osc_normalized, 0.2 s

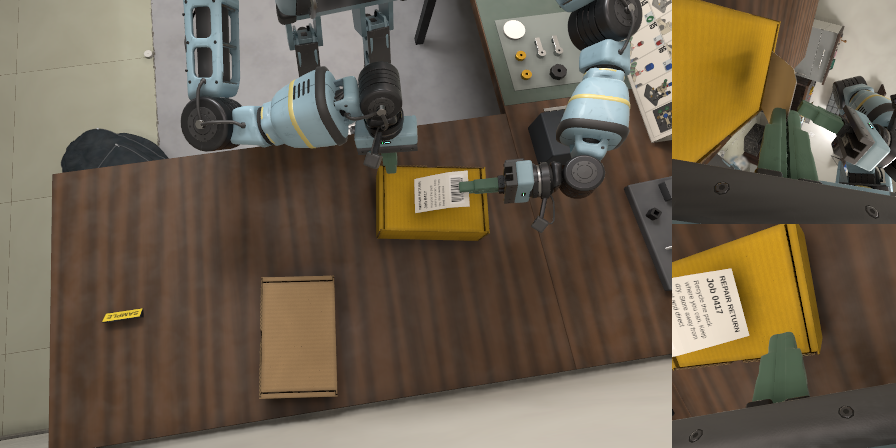R 454 -27 151, 28 14 -95, -25 -95 -21, 0. L 533 106 149, -24 -92 -30, -8 -29 95, 0. Base. Camera 771 -229 1008, -25 7 -96, 24 97 1

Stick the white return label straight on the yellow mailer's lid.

[0.106, 0.083, -0.046, 0.000, 0.000, 0.000, 1.00, 0.001, -0.001, -0.116, 0.000, 0.000, 0.000, 0.99, 0.000, 0.000, 0.000]
